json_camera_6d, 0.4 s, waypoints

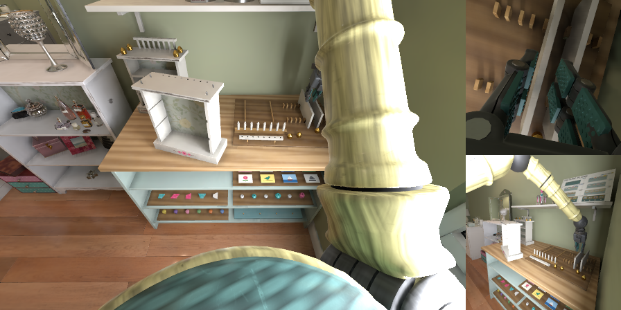R 393 -298 940, 1 35 94, 100 3 -2, 25. Base. Camera 615, 0 -69 -73
{"arm": {"position": [0.393, -0.298, 0.940], "rotation": [0.034, -0.935, 0.354, 0.999, 0.027, -0.024], "gripper": 0.025}, "base": [0.000, 0.000, 0.000]}

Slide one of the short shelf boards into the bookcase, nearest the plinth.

{"arm": {"position": [0.393, -0.271, 1.013], "rotation": [0.042, -0.934, 0.354, 0.999, 0.034, -0.029], "gripper": 0.025}, "base": [0.000, 0.000, 0.000]}
